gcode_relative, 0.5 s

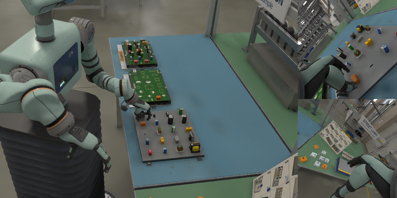R 365 -435 422, 0 0 -100, 100 0 0, 81, tips 13 -10 103, 18 89 104, 3 90 105. L 332 196 41, 0 0 -100, -90 -44 0, 20, tips 12 -17 105, 13 -62 105, 6 -37 62. Base. Camera 635 -942 1040, -19 78 -60, 96 27 4

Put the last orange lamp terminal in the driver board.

T1 G91 G1 X0.0 Y-0.3 Z-0.1
T2 G91 G1 X1.0 Y0.0 Z-16.4 A0.1 B0.1 C-0.5 S19.8
